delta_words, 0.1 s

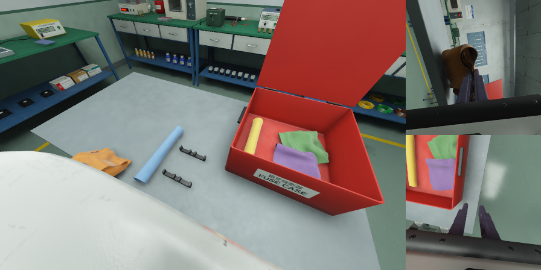R 530 220 96, -12 99 5, 90 13 -42, 28. L -395 419 208, 42 -22 88, -10 -98 -20, 5. Base. Head 25 50. Camera 1296, 0 77 64, 100 0 0

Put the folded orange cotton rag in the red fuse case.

R right 0 L right 5 up 21 away 10 tipnear 4 tipleft 2 close 1 B500500500
